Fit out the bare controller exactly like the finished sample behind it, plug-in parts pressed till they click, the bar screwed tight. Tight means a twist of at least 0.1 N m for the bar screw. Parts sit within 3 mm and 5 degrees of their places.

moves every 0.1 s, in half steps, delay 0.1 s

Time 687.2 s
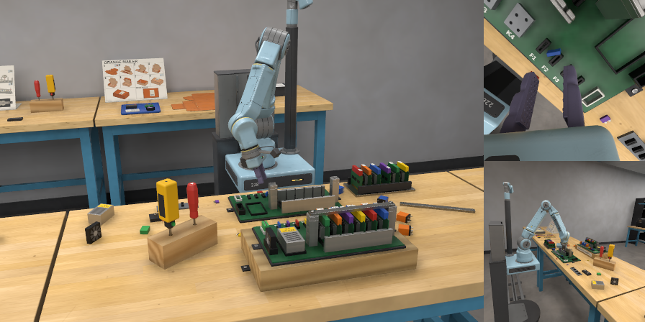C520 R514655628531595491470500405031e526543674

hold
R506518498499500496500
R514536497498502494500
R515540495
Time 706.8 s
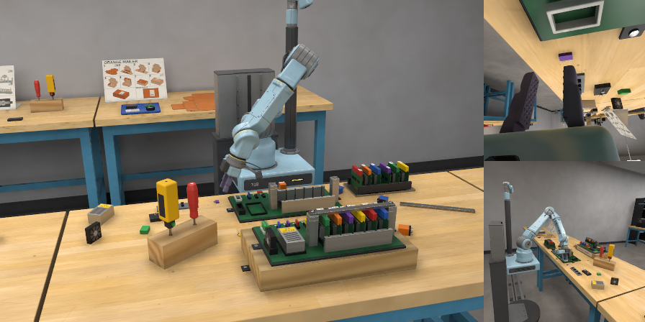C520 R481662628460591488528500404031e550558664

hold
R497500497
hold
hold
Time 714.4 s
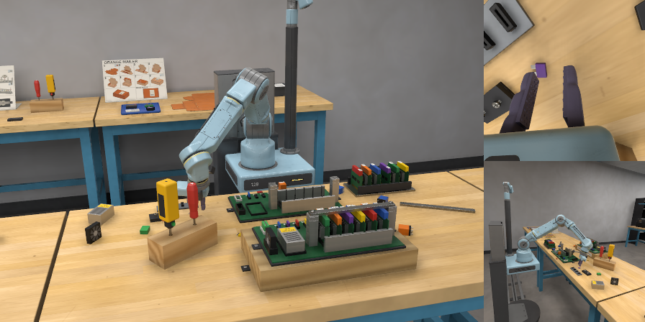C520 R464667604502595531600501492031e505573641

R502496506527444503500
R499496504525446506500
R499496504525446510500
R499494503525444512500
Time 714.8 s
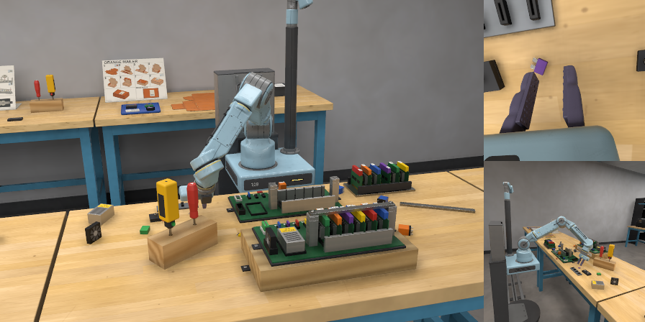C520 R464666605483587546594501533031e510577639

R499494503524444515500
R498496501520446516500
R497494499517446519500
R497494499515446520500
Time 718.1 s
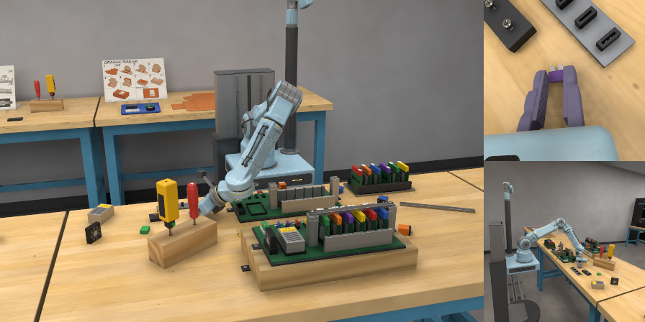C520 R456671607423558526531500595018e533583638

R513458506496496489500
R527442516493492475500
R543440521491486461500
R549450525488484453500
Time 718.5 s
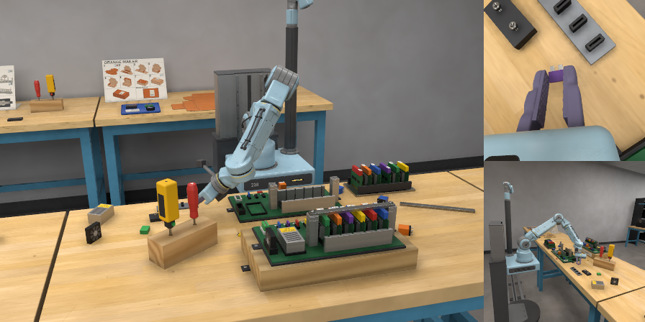C520 R460663608428566521528500596018e530572644

R553468526489484451500
R558484526490484448500
R561492529492482446500
R563500529495482444500
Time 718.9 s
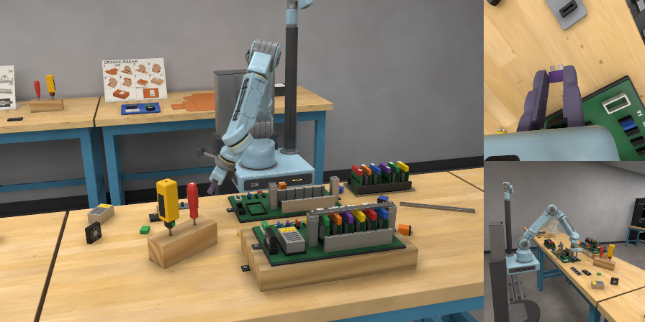C520 R473655615459591506513500599018e517551662

R566502530497482444500
R566504532497482444500
R564502533499482441500
R564502533503482442500
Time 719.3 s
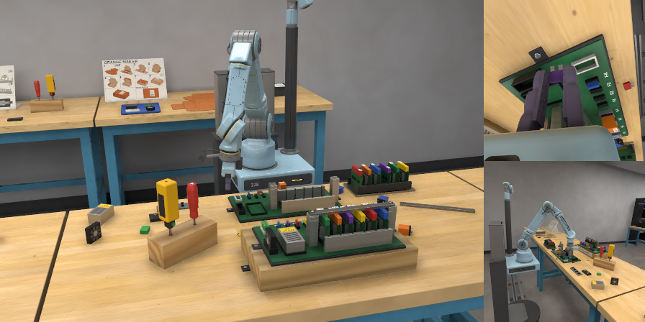C520 R487655622498600500499500600018e501543673

R566504532505482441500
R565508534506482443500
R561512534506482445500
R552518528507484453500
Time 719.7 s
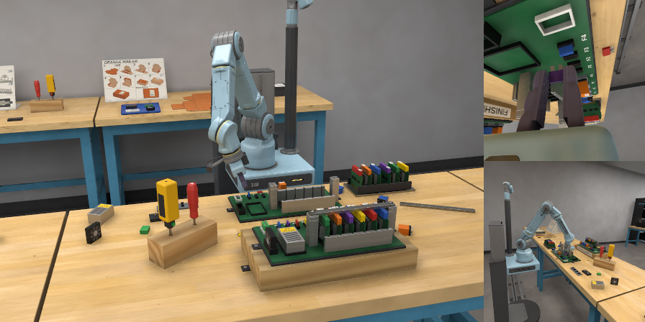C520 R499655628533594505486499599018e485544677

R541524522508488461500e448538474
R524528515505494477500e465532474
R508528506501498491500
R503518501
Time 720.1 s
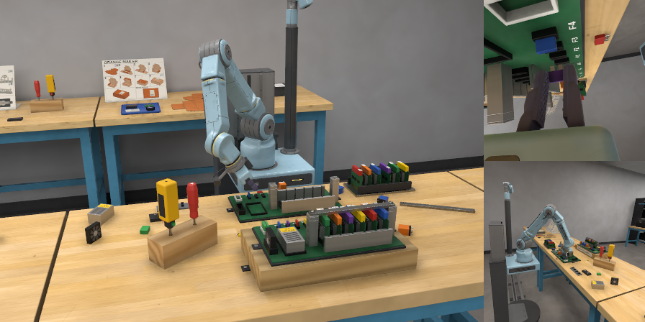C520 R508661633556582513477500597018e475551673

hold
hold
hold
R497504499
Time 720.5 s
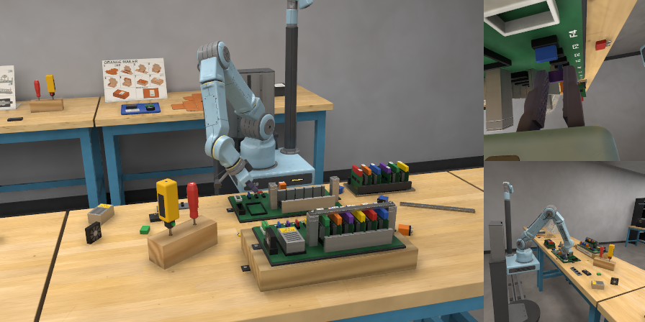C520 R508662633557581513477500597018e473553671

R497506497
R499506496
R499506498
R500506500501500502500
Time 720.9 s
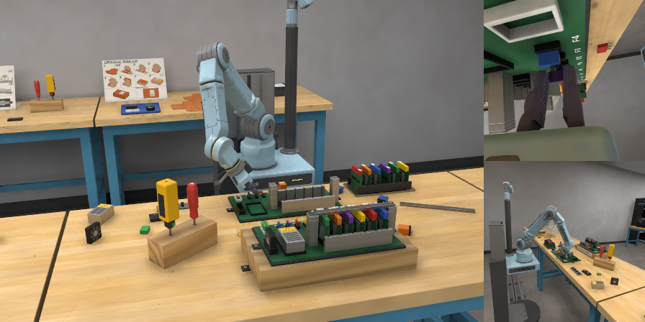C520 R508663633557581513477500597018e473554671

R500506500
R500506500
R500508500
R500510500
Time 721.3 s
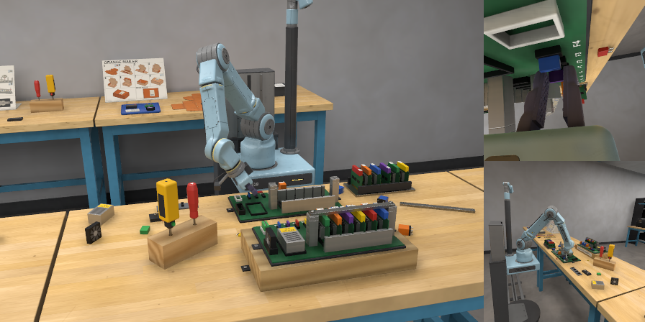C520 R508665633556581513477500597018e472554670

R500510500
R500512500
R500514500
R500516500
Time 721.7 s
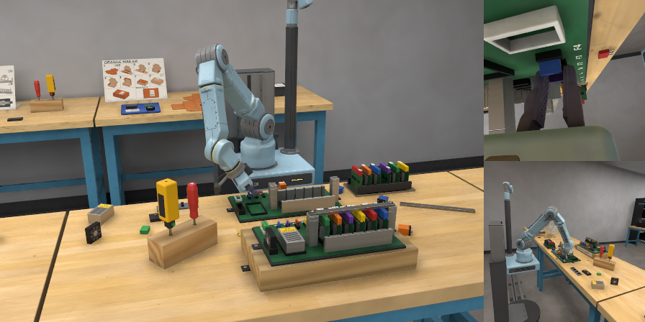C520 R508665633557581513477500597018e472555669

R500516500
hold
hold
R500506500
R500502500
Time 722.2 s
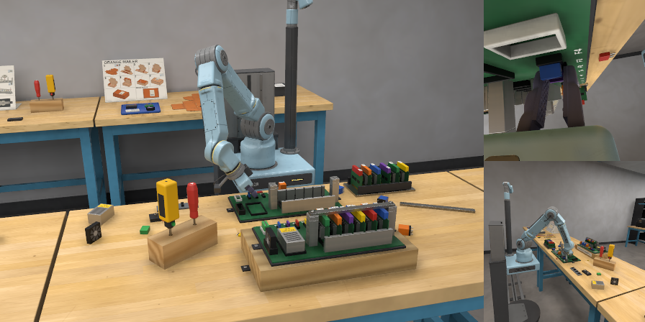C520 R508666633557581513477500597018e471556669

hold
hold
R500502500500500500513
hold
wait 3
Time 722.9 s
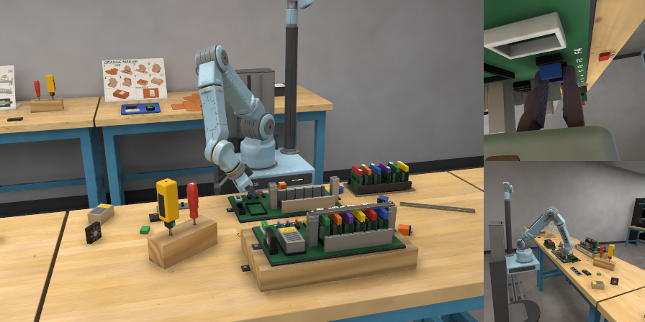C520 R508666633557581513477500597018e472556669

hold
R500500500
hold
R498498501
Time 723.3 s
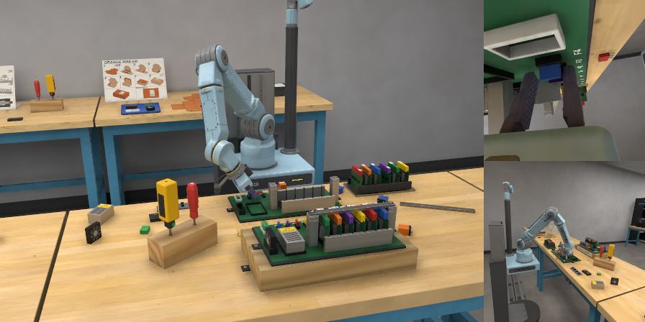C520 R508666633556581513477500597031e472556669

R498494505
R496488506
R494484502
R502472506499496504500
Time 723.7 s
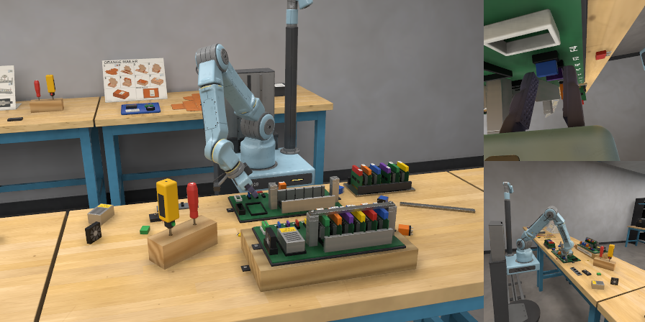C520 R507665634556581513477500597031e472555670

R517454519496488512500
R534444531494482519509
R547444530493480522500
R562454527493480522500
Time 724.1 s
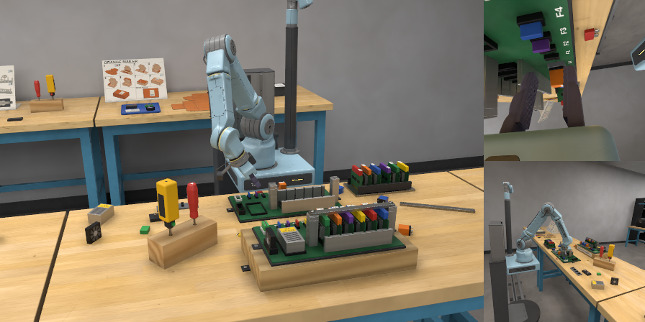C520 R509658636551585515471500596031e481546677

R578470524492480520500
R593484518492480520500
R602492513490480520500
R607494509490480518500
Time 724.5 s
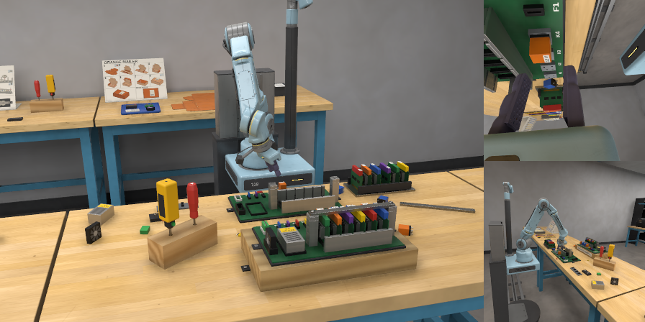C520 R527649643532594516456500590040e498538684

R608498505490480518500
R607500497488480519500
R608500494487480517500
R606500488486482515500
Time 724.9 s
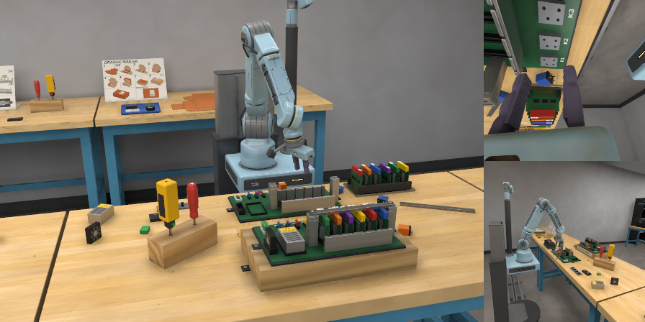C520 R550648644516598511442500582040e514537683

R604500483486482515500
R607502480486482515500
R608504477484482516500
R606506471484482514500
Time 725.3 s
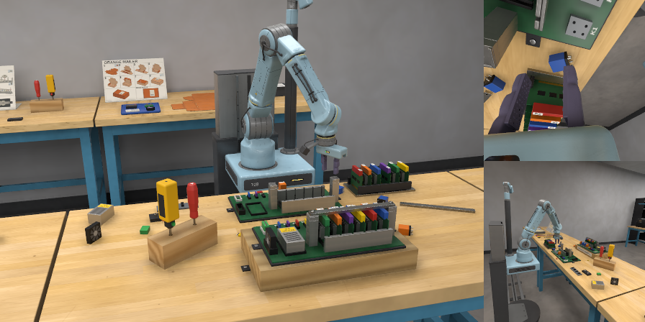C520 R573648641503600503432500573040e530540680

R603506468485482512500
R599512463483482512500
R592522461482480515500
R583534458482480515500
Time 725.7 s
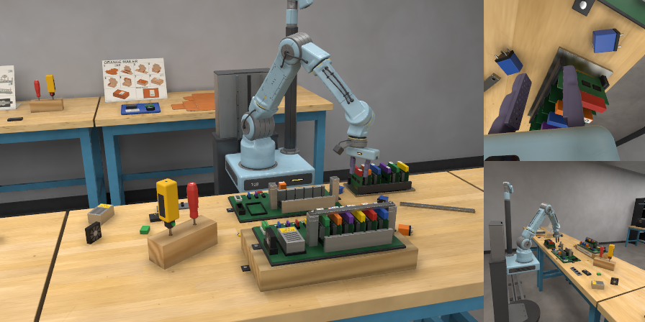C520 R594650635494600492423500564040e548548675

R566542458483480512500
R544540463484484510500
R531532472487488507500
R517518483492492503500
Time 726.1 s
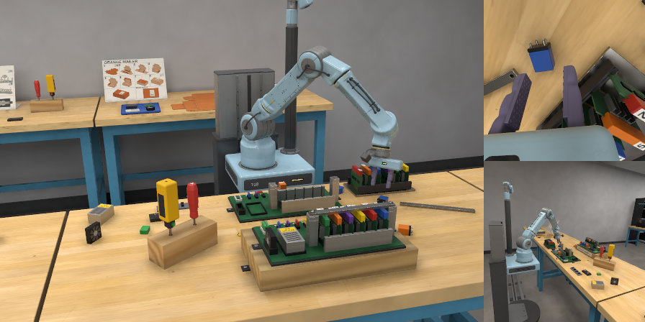C520 R611658626486596477414500552040e564560672

R506508492496496501500
hold
hold
R497500499
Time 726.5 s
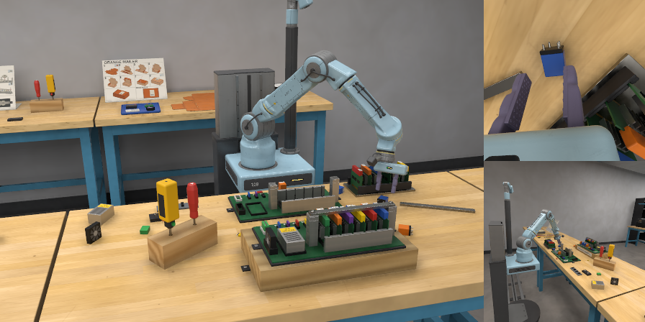C520 R614661624485595473413500549040e567562672

hold
hold
R497500499
hold
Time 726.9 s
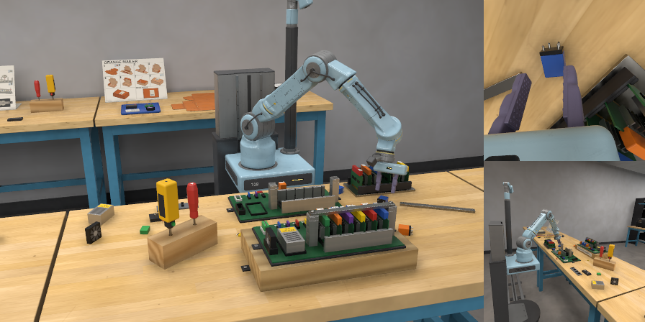C520 R614661623485595473413500549040e567562672

hold
hold
R498512501500508500500
R497524497502516499500
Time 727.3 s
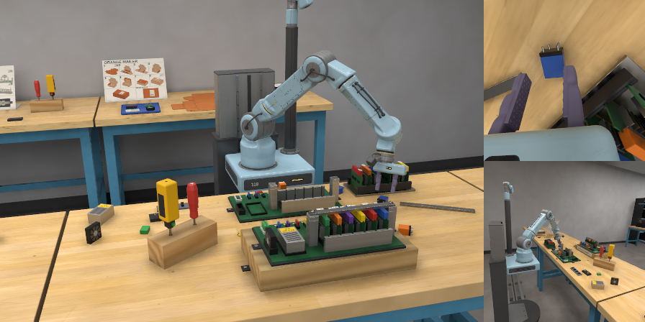C520 R613661623485595473413500549040e566562672

R496534495502514499500
R495534493
R496530495
R496524495
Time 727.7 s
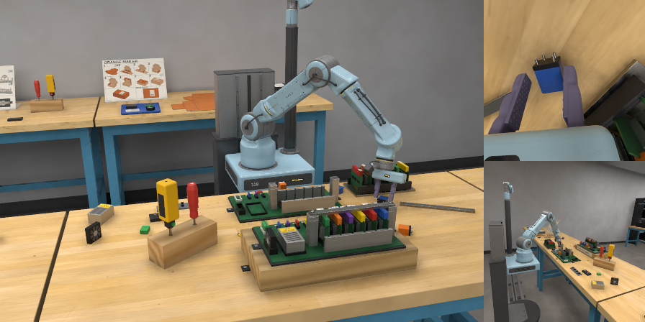C520 R612668622483595475417500556040e569566669

R499514496
R503506497
hold
R502502499
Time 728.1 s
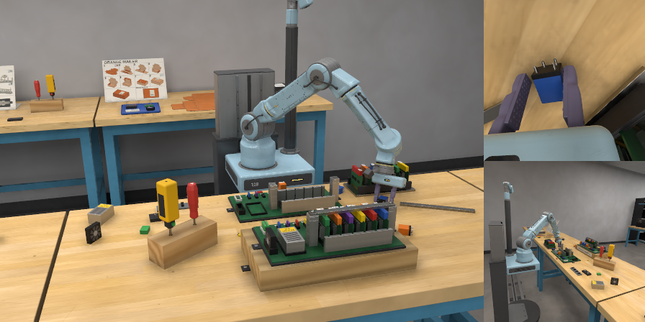C520 R612670621483595475417500556040e570568668

R500500500500500500460
R500500500
hold
hold
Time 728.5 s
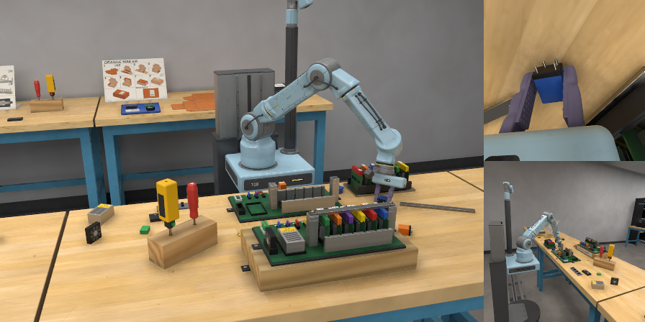C520 R613671621483595475417500556028e570568668

hold
hold
hold
hold
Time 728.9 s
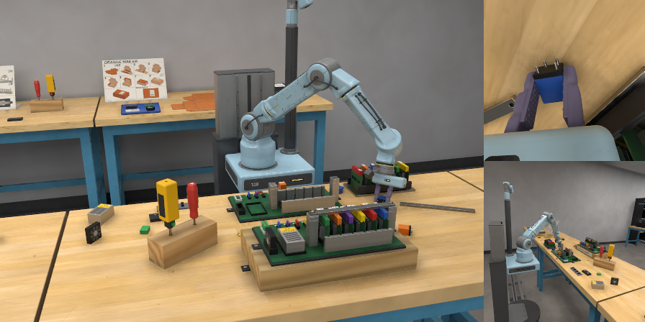C520 R613671621483595475417500556027e570568668

hold
hold
R503500501
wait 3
R491488510500508500500e501488515
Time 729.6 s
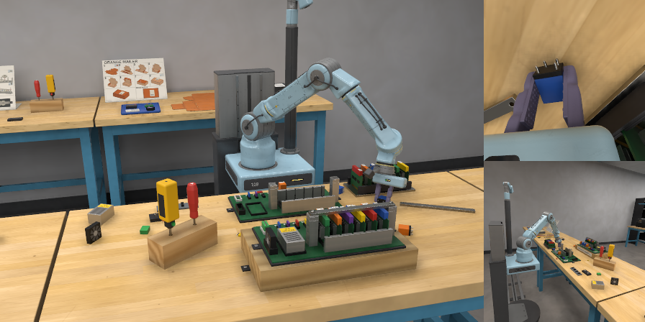C520 R613671621483595475417500556027e570569668

R483478519500516500500
R481482517500522500500
R480494505500526500500
R483500476498528501500
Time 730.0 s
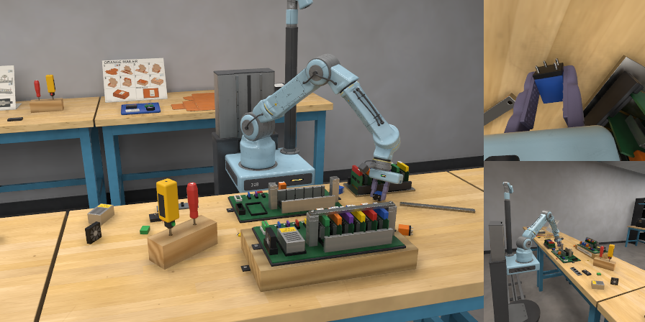C520 R609667624480595477425500566027e569565671

R490500446498528501500
R497502418500526500500
R504500403500524500500
R506500407500520500500
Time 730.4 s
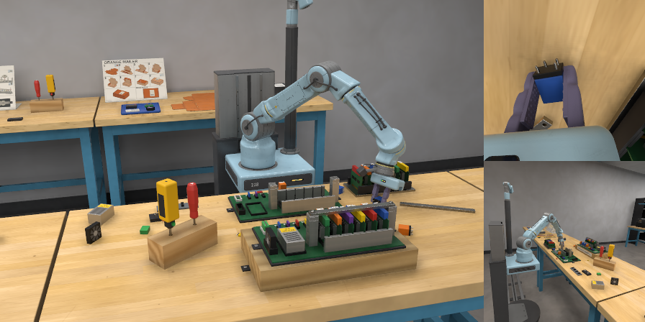C520 R608667614476595481438500578027e570571666

R506504426500514500500
R504512452498508501500
R502518476498504501500
R501514491
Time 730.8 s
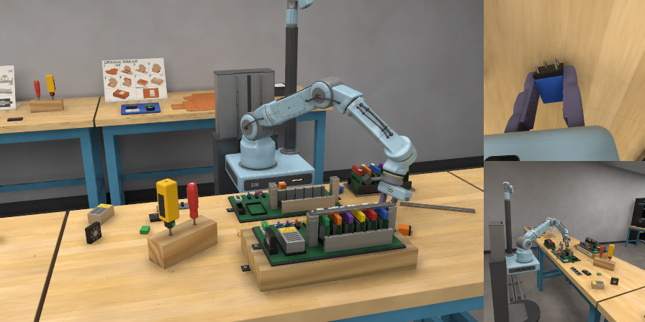C520 R609669597474595484448500585027e572583658

R499504498500500500513
hold
hold
hold
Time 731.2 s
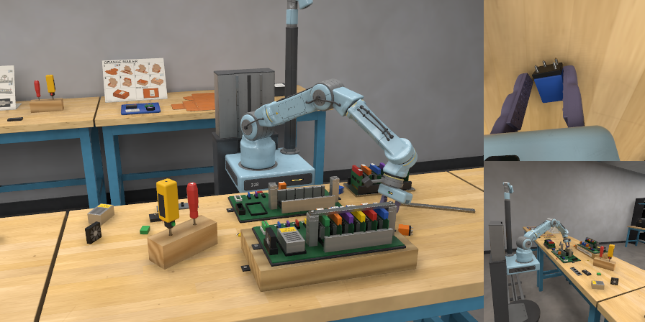C520 R609670597473595484448500586040e572585657

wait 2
R499496503
R498492505499500503500
R500492506491500512500
R504494505485500524500
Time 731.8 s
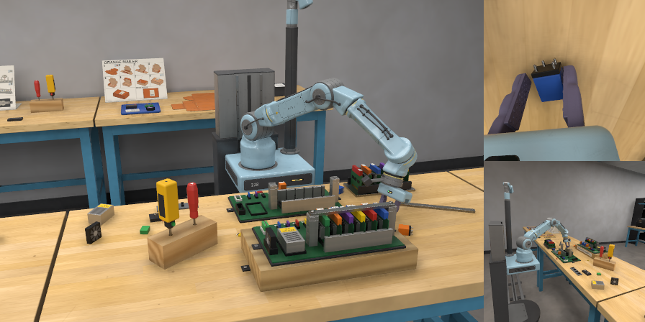C520 R609670597473595484448500586040e572584657

R511494507478500540500
R513490506470500548500
R513488508470500548500
R511488507475500543500
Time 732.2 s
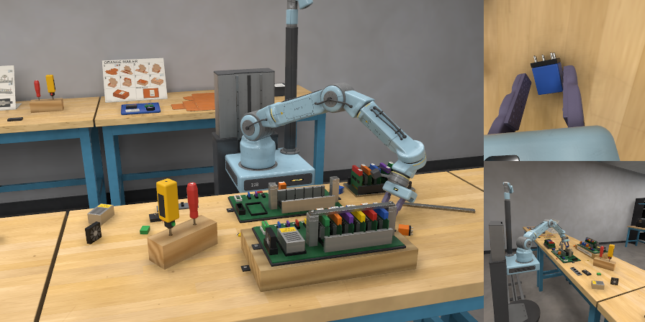C520 R610668598450581470448500586040e584590665

R508490506480500533500
R506492504486500522500
R503496503494500513500
hold
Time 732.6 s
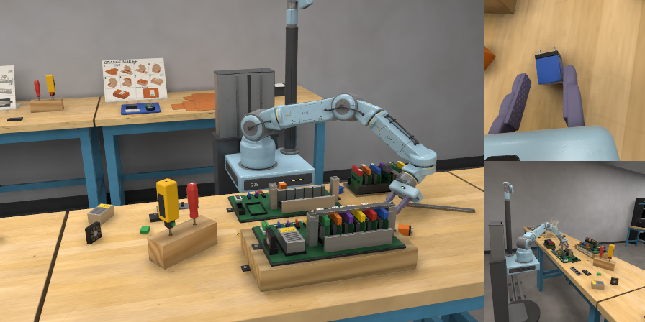C520 R612666600432561459449501586040e594600672

hold
hold
R491510493
R483520489500498500500
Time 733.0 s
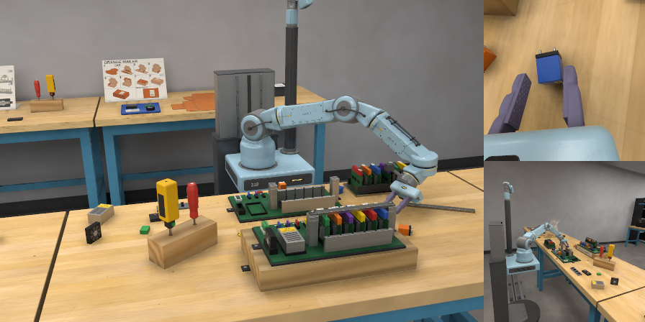C520 R612666600431559459449500586040e595602673

R481522488
R484516491
R493512492
R501506496
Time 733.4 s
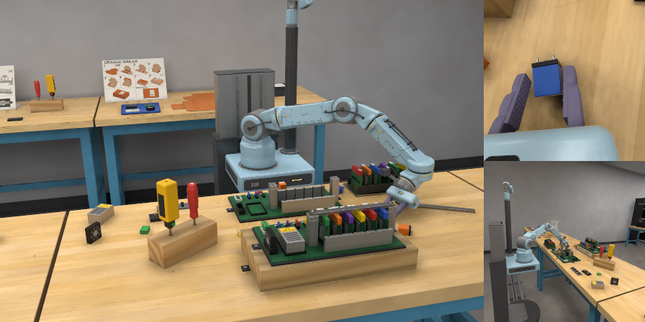C520 R608670597431559458448500585040e594602671

R503502497
hold
hold
R502502499500500500460
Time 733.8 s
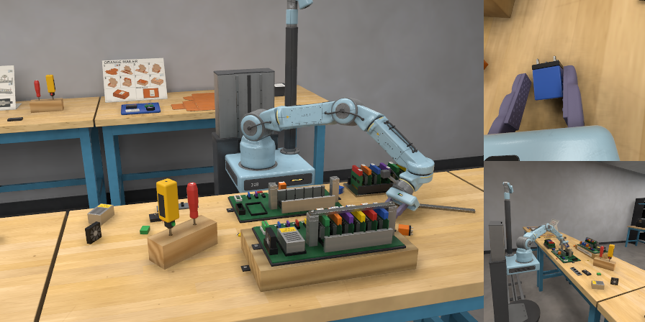C520 R608670597431559458448500585040e594603670

hold
R500500500
hold
hold
